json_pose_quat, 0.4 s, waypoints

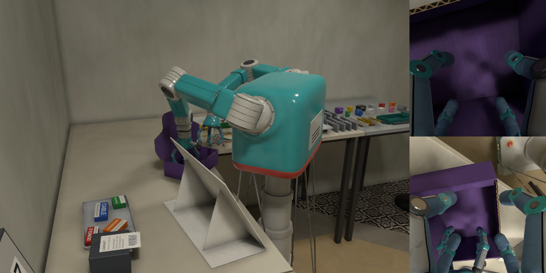R 377 -136 937, 4 21 -98, -55 82 15, 68, tips 0 -41 123, 41 0 123, 0 41 123, -41 0 123. L 433 -7 873, 0 -1 -100, -51 86 -1, 81, tips 0 48 123, 44 0 124, 0 -46 123, -40 0 123. Base. Camera -364 1275 1538, 45 -83 -34, -88 -47 -1
{"right": {"position": [0.377, -0.136, 0.937], "rotation": [0.047, -0.286, 0.952, 0.095], "gripper": 0.068, "thumb": [0.000, -0.041, 0.123], "index": [0.041, 0.000, 0.123], "middle": [0.000, 0.041, 0.123], "ring": [-0.041, 0.000, 0.123]}, "left": {"position": [0.433, -0.007, 0.873], "rotation": [0.001, 0.263, -0.965, 0.006], "gripper": 0.081, "thumb": [0.000, 0.048, 0.123], "index": [0.044, 0.000, 0.124], "middle": [0.000, -0.046, 0.123], "ring": [-0.040, 0.000, 0.123]}, "base": [0.000, 0.000, 0.000]}

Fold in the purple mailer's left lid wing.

{"right": {"position": [0.403, -0.108, 0.928], "rotation": [0.012, -0.176, 0.984, 0.030], "gripper": 0.067, "thumb": [0.000, -0.040, 0.123], "index": [0.039, 0.000, 0.123], "middle": [0.000, 0.040, 0.123], "ring": [-0.039, 0.000, 0.123]}, "left": {"position": [0.418, 0.009, 0.921], "rotation": [-0.004, -0.033, -0.999, 0.016], "gripper": 0.080, "thumb": [0.000, 0.047, 0.123], "index": [0.046, 0.000, 0.123], "middle": [0.000, -0.047, 0.123], "ring": [-0.045, 0.000, 0.123]}}
